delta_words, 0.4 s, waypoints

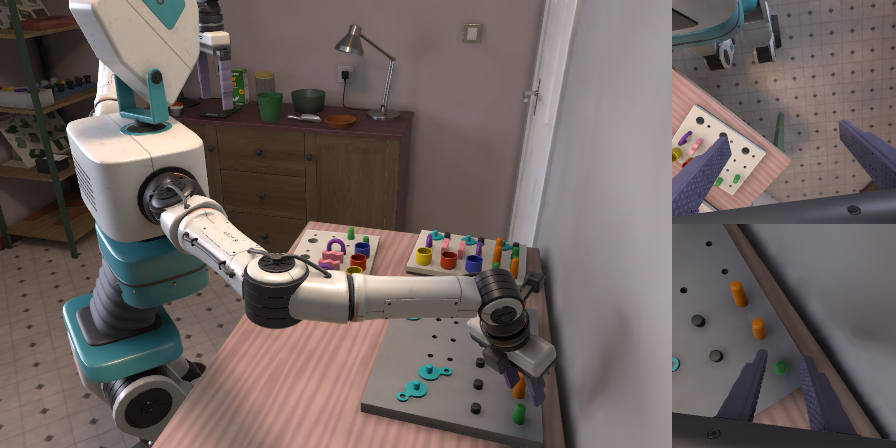R 315 657 692, 37 89 26, 58 0 -82, 40. L -304 341 1386, 0 100 0, -56 0 83, 128. Camera 1555, 0 45 89, 100 0 0

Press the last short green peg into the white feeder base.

R left 1 down 26 away 1 tipaway 0 L right 0 tipaway 0
